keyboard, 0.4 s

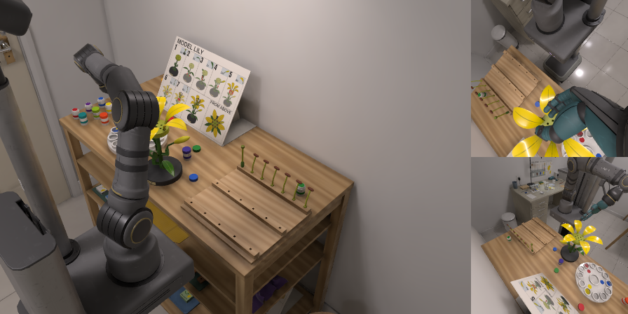R -263 713 1077, 78 46 42, -24 84 -49, 26, tips 13 20 104, 18 59 105, 4 58 105. Base. Camera 1022, 0 64 77, 100 0 0

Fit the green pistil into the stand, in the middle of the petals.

> d60 r2 w13 i12 e21 j12 x1
